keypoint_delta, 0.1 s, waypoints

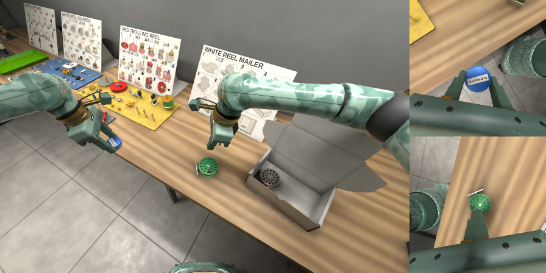R 20 415 311, -26 97 0, 0 0 100, 0. L -296 410 319, 25 96 7, 27 0 -96, 47. Base. Head 0 50. Camera 565, 0 77 64, 100 0 0

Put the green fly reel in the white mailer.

R500501499500499461500499541 L500500500497499509502499490 B500500500 E501500
